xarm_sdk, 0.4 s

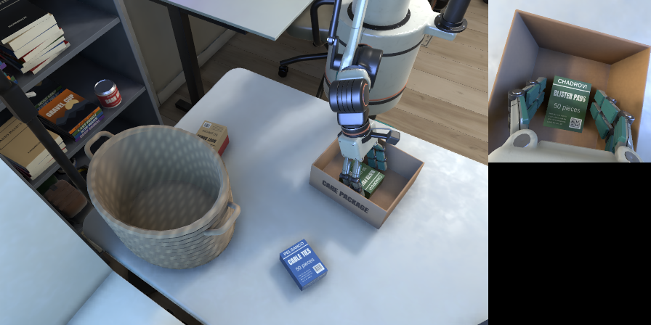R 517 200 780, 5 37 -93, 99 -14 0, 94. Camera 1105 285 1616, -45 -37 -81, -56 83 -7
arm.set_servo_cartesian([516.7, 200.3, 779.5, -179.9, -21.9, 82.0])
arm.set_gripper_position(669)

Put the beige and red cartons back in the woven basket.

arm.set_servo_cartesian([516.9, 199.4, 804.0, -179.8, -21.8, 82.0])
